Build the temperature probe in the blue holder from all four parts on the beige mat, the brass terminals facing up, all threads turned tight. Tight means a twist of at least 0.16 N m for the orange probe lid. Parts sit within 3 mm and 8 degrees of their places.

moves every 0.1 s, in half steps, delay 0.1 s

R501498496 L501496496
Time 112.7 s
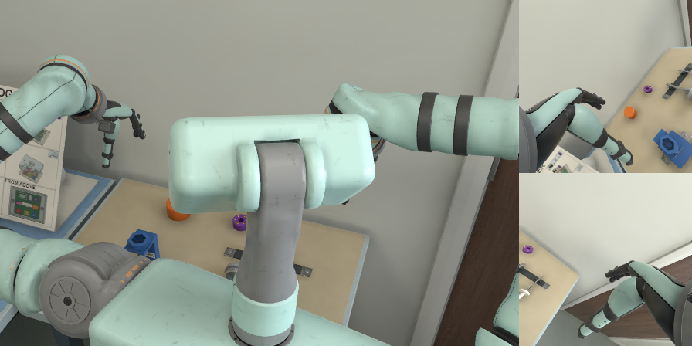C539 R538642426500600500544500590081t513490603i518589604m503590605e594589370 L439654461500600500456500410080t513510603i518411604m503411605e377640396

L504496497
R505496495 L506496497 B500501501
R509496495 L510496497 B499503502
R511498494 L512496496 B499504502
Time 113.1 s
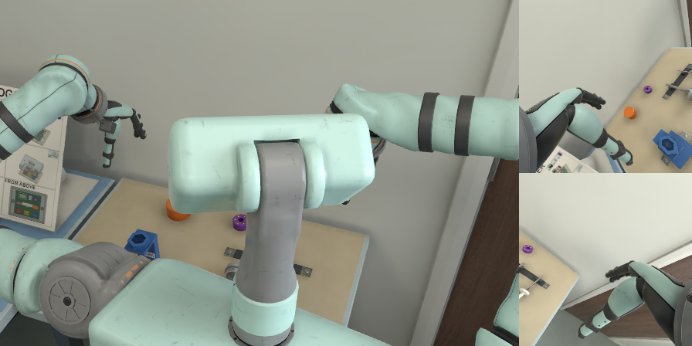C539 R538641426500600500544500590081t513490603i518589604m503590605e594589370 L439654461500600500456500410080t513510603i518411604m503411605e377640396

R513498492500502500500 L514498496500502500500 B499505503
R517496491 L520498497 B499506504
R523496491500502500500 L524496499500502500500 B499507505
R527498490500502500500 L528496496 B498508506
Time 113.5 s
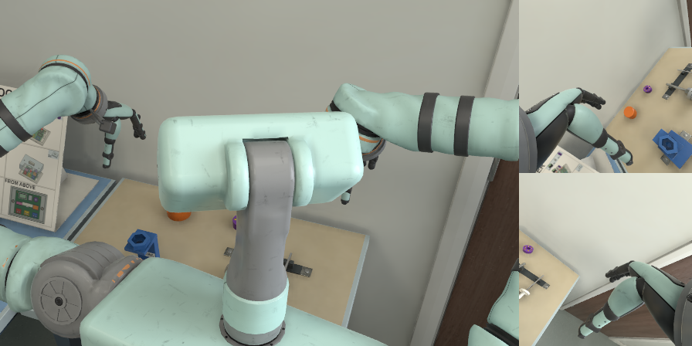C539 R538641426500600500544500590081t513490603i518589604m503590605e594589370 L439654461500600500456500410080t513510603i518411604m503411605e375638397

R529498488500502500500 L532496495502502500500 B498510506
R528498486500504500500 L534496495502504500500 B498511507
R531498487 L534496497500504500500 B498511508
R534498487500504500500 L538498497500504498500 B497512508
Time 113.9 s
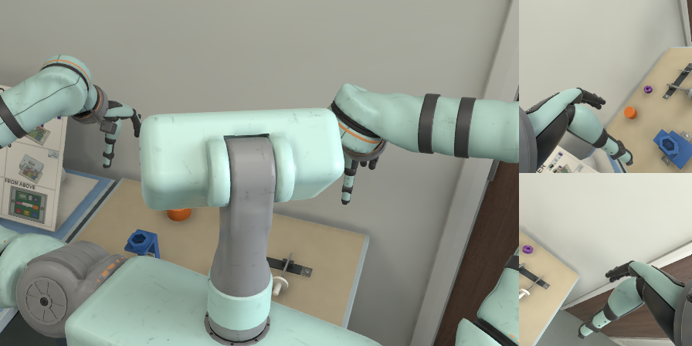C539 R538642426500600500544500590081t513490603i518589604m503590605e594589369 L439654461500600500456500410080t513510603i518411604m503411605e371633399

R540496484 L544496496 B497513508
R540496482500504498500 L544496496500504500500 B497514509
R540496482 L544496496500504500500 B497515510
R542496484500504500500 L546496495500504500500 B497515510
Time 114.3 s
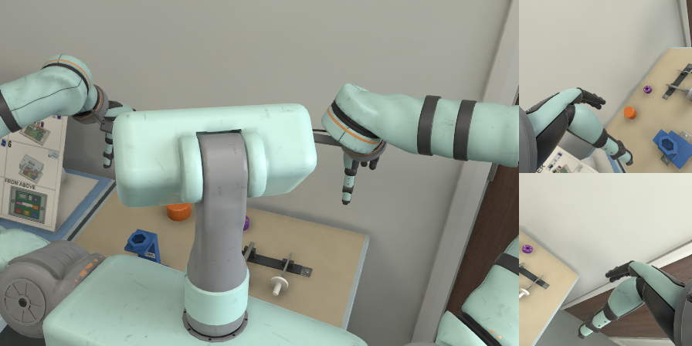C539 R539642426500600500544500590081t513490603i518589604m503590605e593590367 L439654461499600500456499410080t513510603i518411604m503411605e367626402

R544498483500504500500 L548496495 B497515510
R546498481500504500500 L552496496502504500500 B497516510
R548498481500504500500 L552496496502506498500 B497516510
R546498481500504500500 L550496495 B496517511
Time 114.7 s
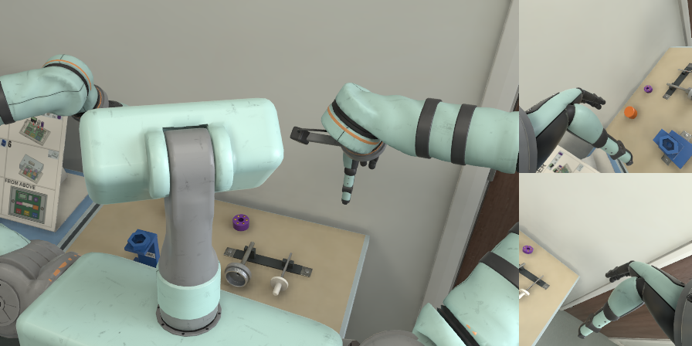C539 R538641426500600500544500590081t513490603i518589604m503590605e592592365 L439654461499600500456500410080t513510603i518411604m503411605e364616404

R546496483500506500500 L550496495500504500500 B496517511
R546496481 L550496495500506500500 B497516511
R546498481500504498500 L552498496 B497516511
R548498483500504500500 L552496498500504498500 B497516510
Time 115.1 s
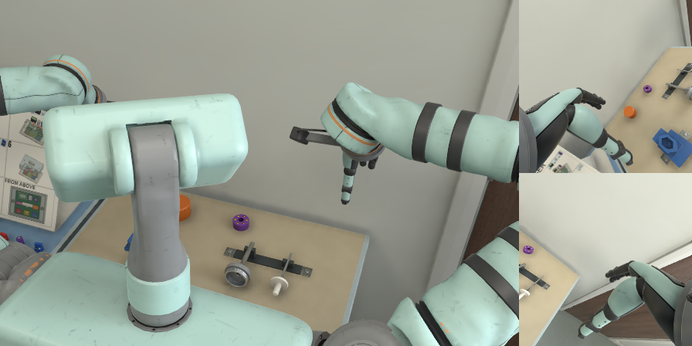C539 R538641426500600500544500590081t513490603i518589604m503590605e590594361 L439654460500600500456500410080t513510603i518411604m503411605e362606406

R544498483500504500500 L550496497 B497516510
R544498483500504500500 L548496495502504500500 B497516510
R542496484500504500500 L546498495502504500500 B497515510
R538496482500504498500 L544498496500504498500 B497514510
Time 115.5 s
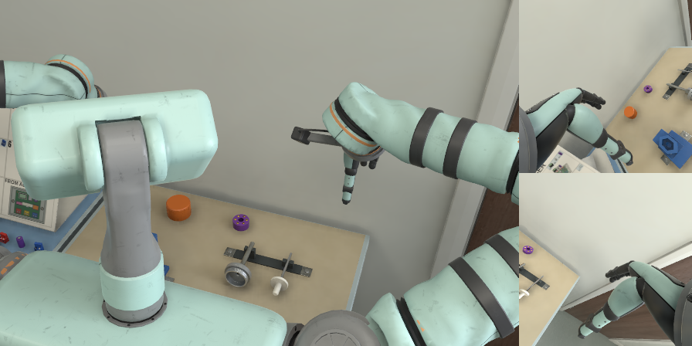C539 R539642426499600500543500590081t513490603i518589604m503590605e587597358 L439654461500600500456500410080t513510603i518411604m503411605e362597407

R538498484500504498500 L542496496500504500500e537482517 B497514509
R538498486500504500500 L540496496500504500500e535486517 B497513508
R534498487500504500500 L538496498 B497512508
R531496487500504500500 L536496497502504498500 B498512508
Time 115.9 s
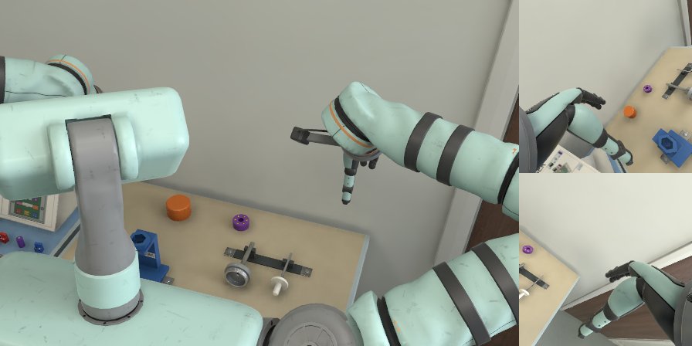C539 R539642426500600500544500590081t513490603i518589604m503590605e584600354 L439654460500600499456499410080t513510603i518411604m503411605e363592408

R529496488 L532498497 B498511507
R525498490500502500500 L528498498500502500500 B498509506
R523498491 L526496496500502500500 B498508505
R521496491500502500500 L524496497 B498507505
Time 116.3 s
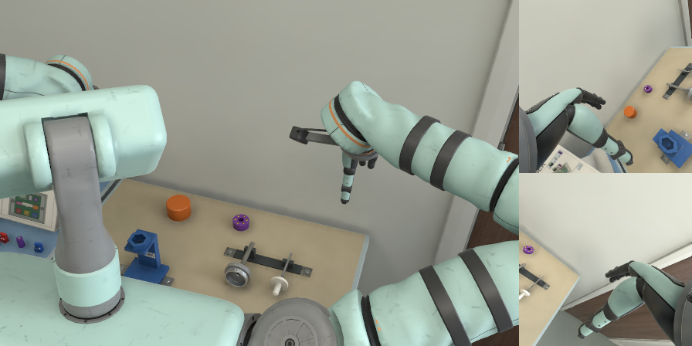C539 R538642426500600500543500590081t513490603i518589604m503590605e581602351 L439654460500600500456500410080t513510603i518411604m503411605e363589409

R517496491 L518498497500502500500 B499506504
R513498492500502500500 L514498498 B499505503
R509498495 L510498499 B499504502
R505498495 L506496497 B500503502
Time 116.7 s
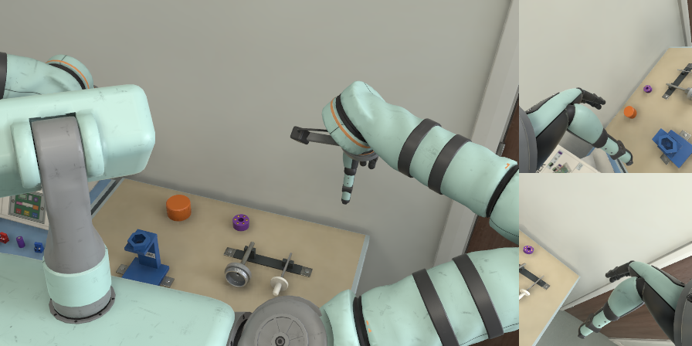C539 R538641426499600500544500590081t513490603i518589604m503590605e579603350 L439654460500600500456499410080t513510603i518411604m503411605e364588409

L504496497
R502498498
hold
hold
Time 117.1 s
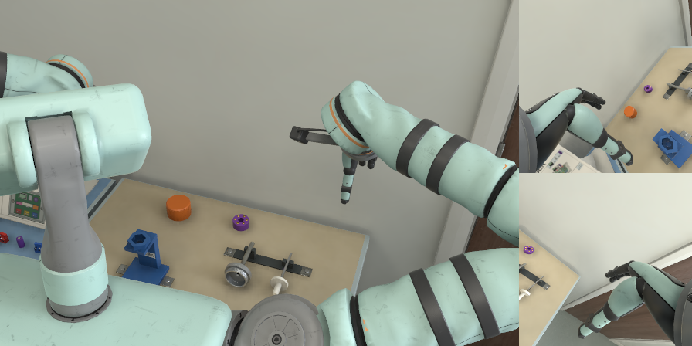C539 R538642426500600500543500590081t513490603i518589604m503590605e579604350 L439654461500600500457499410080t513510603i518411604m503411605e364587409

hold
R498496498
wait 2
R496500499500498500500 L498498498502502500500m500501500
R482514505500486500500t500506501i500494501m500494500 L493500495510512503500t500499500i500501500e483516507
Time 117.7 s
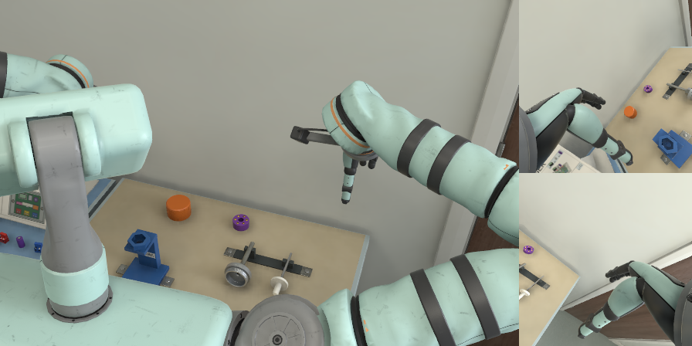C539 R538642426499600500543500590081t513490603i518589604m503590605e579604350 L439654460500600500457500410080t513510603i518411604m503411605e364587409

R468530513500472500500t500511501i500489501m500488500 L485504494519526507500t500488503i500507502m500504501
R450546519500456500500t500511501i500488501m500488500 L477508493528538510500t500498501i500501501m500502500e458530500
R439558525502444500500t500512500i500489500m500488500 L473510492536548513500t500499501i500501501m500503500e447536494
R433564528502440500500t500511500i500489500m500488500 L470512490540552514500e444538488
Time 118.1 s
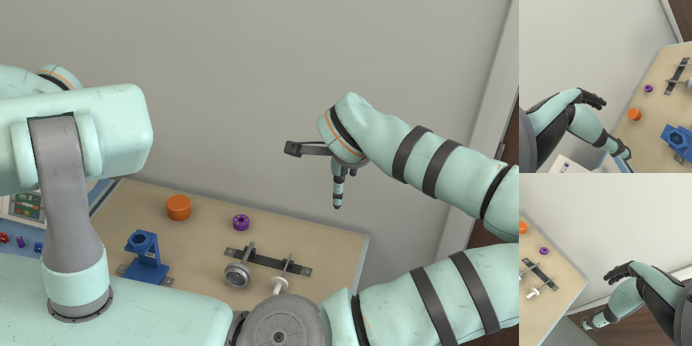C539 R532648429500600499524501597068t513499605i518579606m503580605e579605353 L436655460496599513441508420077t513504605i518415605m503413606e357592409

R431566528500440500500t500512500i500489500m500488500 L470514490539552515500e443542486
R433566528500440502500t500505500i500498500m500499500 L470514490539552515500
R437562525502442502500t501518498i500490499m500495499 L470514490539552515500
R450550519502452502500t500502500i500496500m500496500 L470514490539554515500
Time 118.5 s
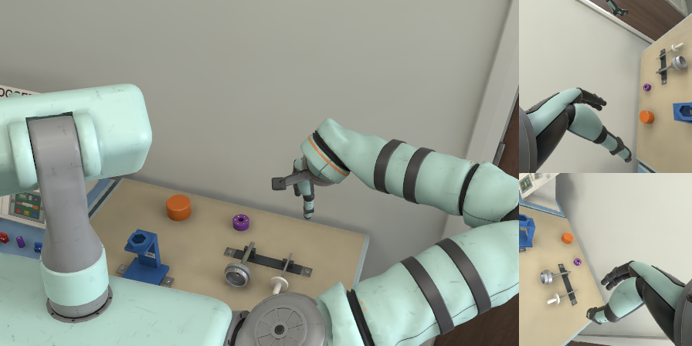C539 R518663436501600499480501598044t513511605i518567606m503568605e578609365 L430658459497590544414520454080t513507604i518414605m503415605e344601406

R466534513500466502500t500502500 L468516490539554515500
R481516507t500508499i500493499m500496500 L469514492539552515500
R494502501502496502500t500499500i500501500m500499500 L471514492538550513500
R500498498 L475512494532542512500
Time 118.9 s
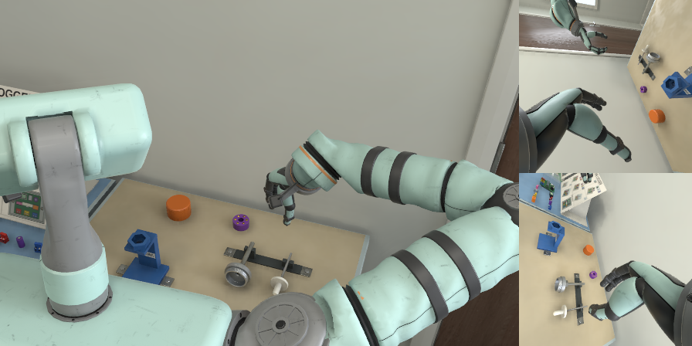C539 R509672439500600499455501589034t513517604i518562605m503564605e576613373 L423661459511573567401517498080t513507604i518414605m503415605e333610398

L481508497523532509500
R502498498 L486506498520528509500
L484506498522526509500
L481506497523530509500
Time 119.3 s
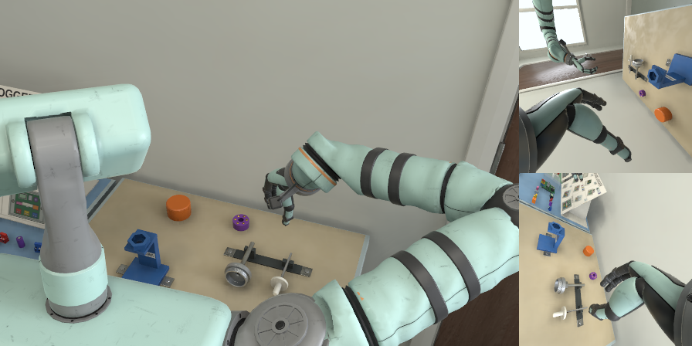C539 R509672439500600500455500589035t513516604i518564605m503563605e577613373 L419663458525560576404507526080t513507604i518414605m503415605e328616393

L479506497526534510500e480548489
L479506495530538510500e476578489
L481510495534544511500e477606491
Re500502502 L487516496536546513500e490606501
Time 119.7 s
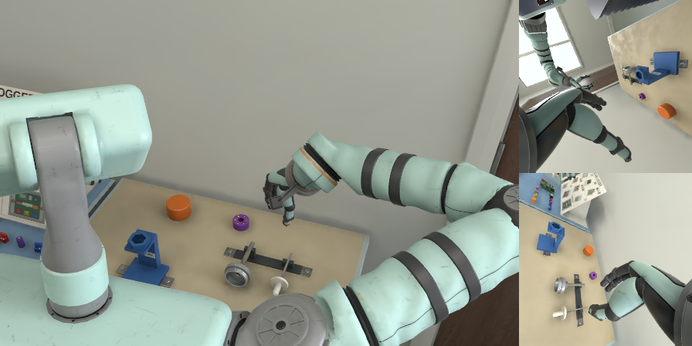C539 R509672439500600500455500589035t513516604i518564605m503563605e577613373 L415665458541547578413494549080t513507604i518414605m503415605e324628390

Re500504502 L524524499532538513500e507562531
Re500502502 L564528499526524512500e521518562
Re498502502 L587528500516504510500e531496574
L592524495505488505500e540494581
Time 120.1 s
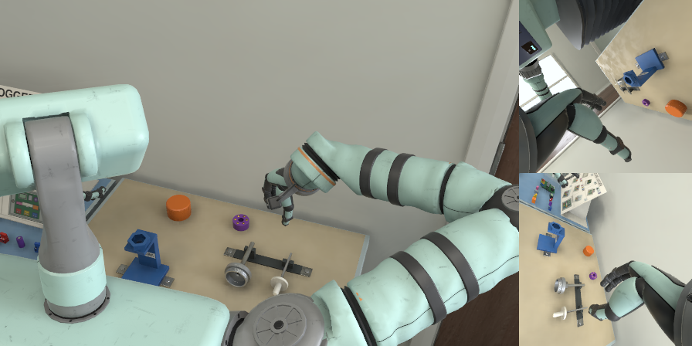C539 R509672439500600500455500589035t513516604i518564605m503563605e577614373 L421670458559533574431472567080t513507604i518414605m503415605e324643397

L591524485500484500500e545536576
L590528477500484498500e550596565
L587534473500482498500e569636555
L588542467500480498500e589650540
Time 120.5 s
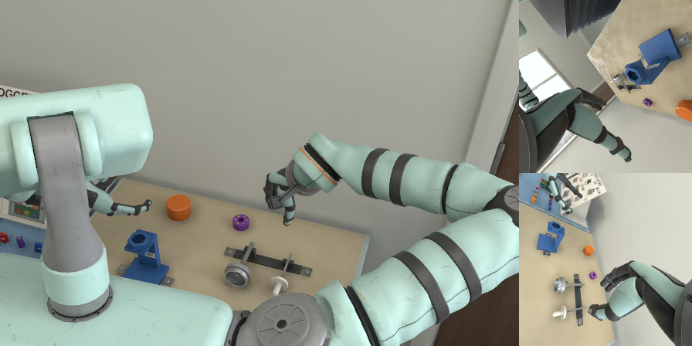C539 R510672439500600500455500589035t513516604i518564605m503563605e577613373 L441677457551533580427468560080t513507604i518414605m503415605e334652413

L587548461500480498500e602648522
Re496494503 L584554453500480498500
L577558446500480498500
L570560441500480498500
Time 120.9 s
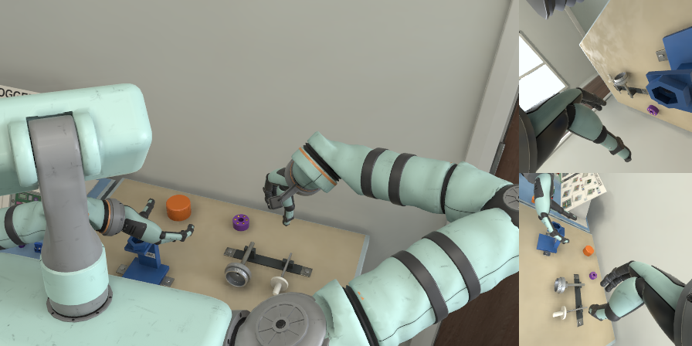C539 R509672440500600500455500589035t513516604i518564605m503563605e577613373 L457687451541532585420468551080t513507604i518414605m503415605e355683418

L563564436498482498500
L559566435498482498500
L558566437500482498500
L558568437500482498500
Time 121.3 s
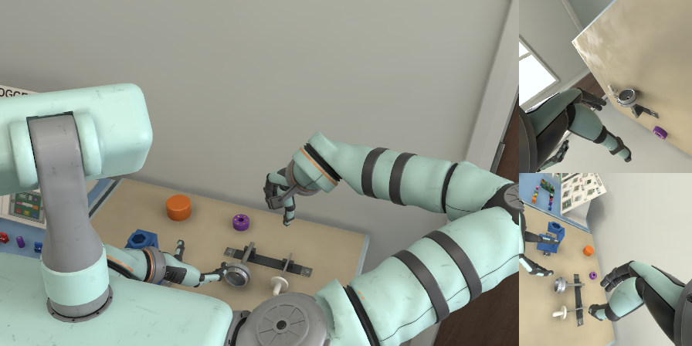C539 R510672439500600500455500589035t513516604i518564605m503563605e576612372 L474703437528532590413469539080t513507604i518414605m503415605e375705405

L550560452498486500500
L534544487498490500500
L518528510
L505512509
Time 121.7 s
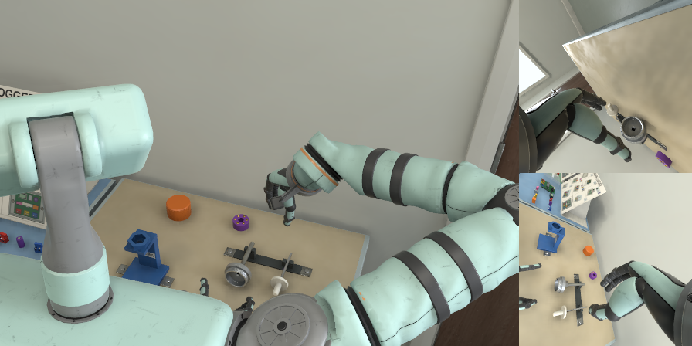C539 R510672439500600500455500589035t513516604i518564605m503563605e576612373 L485716428519532593410468529080t513507604i518414605m503415605e388713392

L499502504500500498500
hold
hold
hold
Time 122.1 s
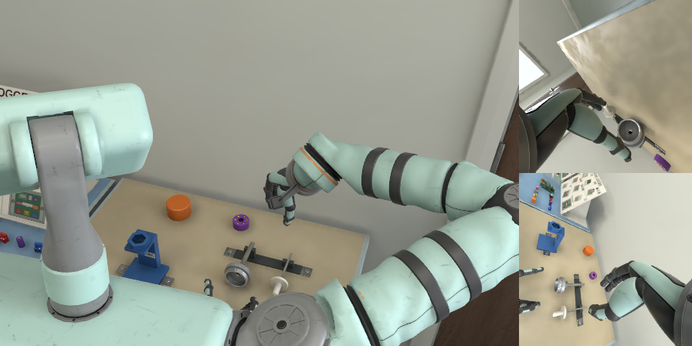C539 R510672439500600500455500589035t513516604i518564605m503563605e576612373 L486718430519532593409469529080t513507604i518414605m503415605e388713393

hold
R496494499 L496496499
R495494497 L495494497
hold
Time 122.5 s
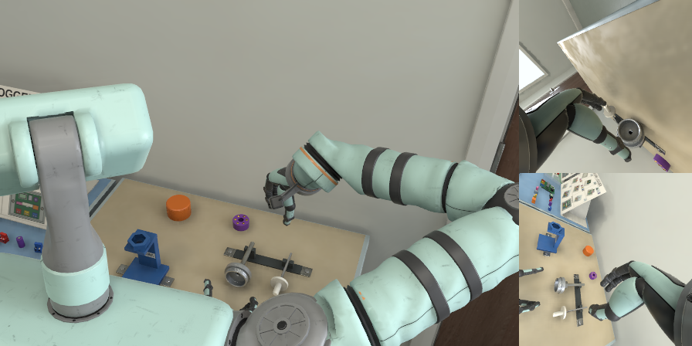C539 R509671439500600500455500589035t513516604i518564605m503563605e576612373 L486718430519532593409469529080t513507604i518414605m503415605e388713393

hold
hold
L505506520t500497500i500505500m500505500
L510514543
L512518553i500504500
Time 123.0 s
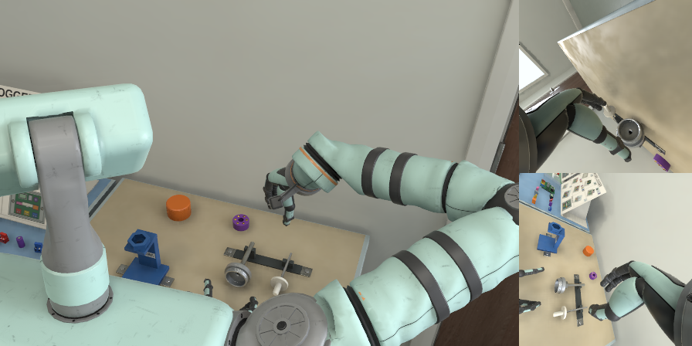C539 R509671439500600500455500589035t513516604i518564605m503563605e576612372 L486718430519532593409469529079t513507604i518414605m503415605e388712394

L510518553i500502500m500503500
L509514547t500498500
L506510540t500498500
L503504522t500499499i500501500
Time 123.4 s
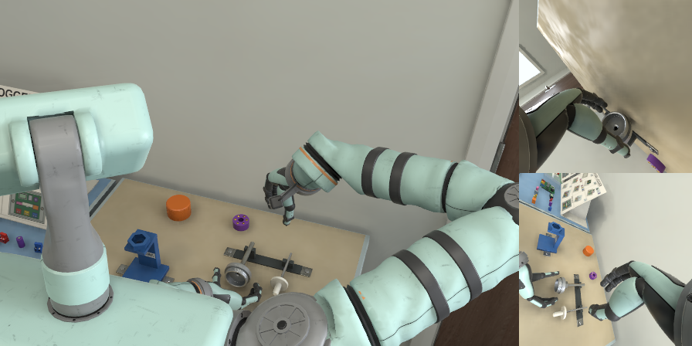C539 R509671439500600500455500589035t513516604i518564605m503563605e576612372 L489722443518532593409469529069t513502605i518420606m503420605e390710401

Lt500498500i500503500m500502500
L498498498t500489502i500509501m500505500
Lt500497500i500501500m500501500
R498498498500502498500 Lt500500499i500500499m500502500
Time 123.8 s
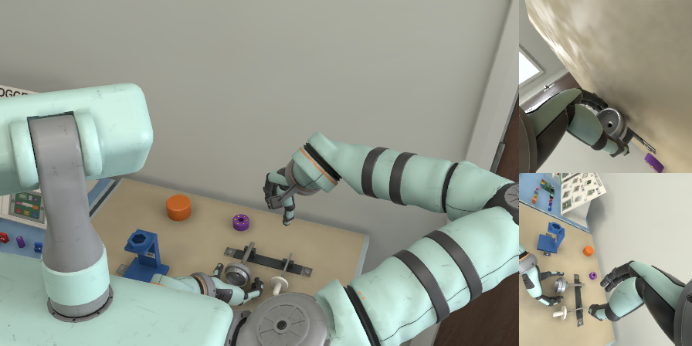C539 R509671439500600500455500589035t513516604i518564605m503563605e576612372 L490723446519532593409469529064t513499605i518423606m504423605e390709403

R498502498500520500500 L498496498t500498499i500503499m500506500
R498506498500542500500 L498494498t500492499i500510500m500512500
R498512498500562500500 Lt500489500i500513500m500512500
R498514498500576500500 L498496498t500489500i500511500
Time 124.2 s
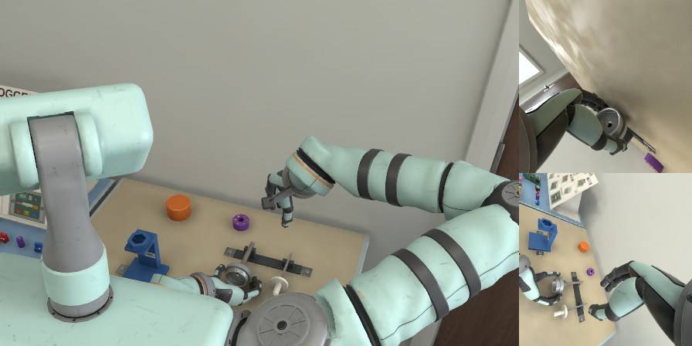C539 R510672439500600500470500595035t513516604i518564605m503563605e576612374 L490723446519532593409469529053t513495605i518428605m504429605e390709403

R498514500500584500500 Lt500488499i500506499m500503499
R498516500502586500500 Lt501474496i499513498m500507498
R496516499502588500500 Lt502463491i499520496m500511497
R496516499500586498500 Li499521496m500512497
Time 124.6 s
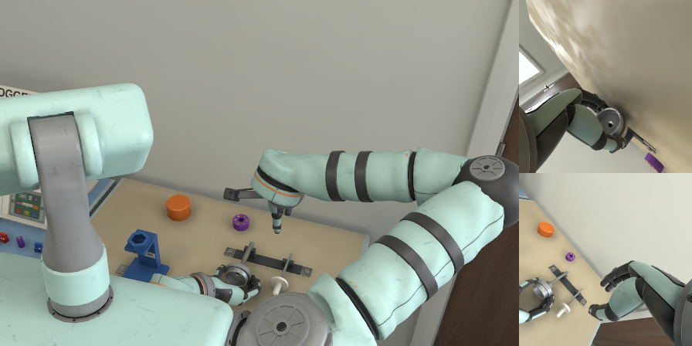C539 R510676439498600500530500595035t513516604i518564605m503563605e568611386 L490723446519532593409469529049t513493605i518431605m503431606e390709403

R498516498500586498500 Lt502464490i499525494m501516496
R498516498500586498500
R497518496500586498500
R497518496500586498500 L498492498
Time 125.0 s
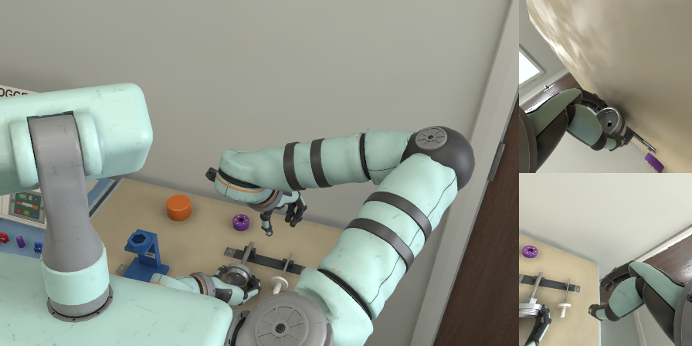C539 R510681440499600501582500558035t513516604i518564605m503563605e555611400 L490723446519532593409469529047t513491605i518432605m503431605e390709403

R498516498500586498500 L498472498498498500500
R500516498502586500500 L494446499494496499500
R500516498502586500500 L480424501481490497500
R500516498500584500500 L464410503467482493500
